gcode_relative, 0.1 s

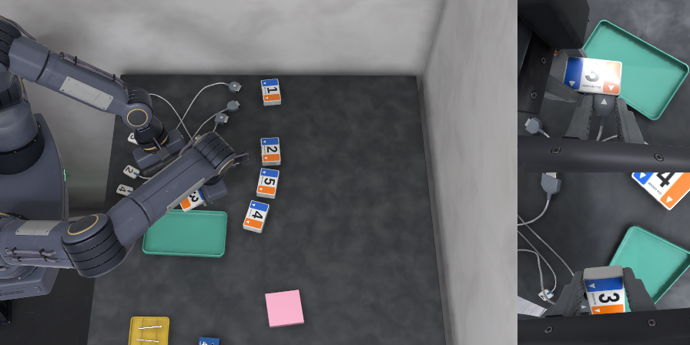R 512 -95 105, -14 18 -97, 29 -93 -22, 45. L 460 -71 111, 28 -35 -89, -94 -30 -18, 26. Camera 529 -966 1662, 6 50 -86, 99 -14 -1

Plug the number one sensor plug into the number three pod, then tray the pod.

T1 G91 G1 X0.0 Y0.0 Z0.0 A0.0 B0.0 C0.0 S34.8
T2 G91 G1 X-1.3 Y4.9 Z1.9 A0.5 B0.2 C-0.4 S0.1
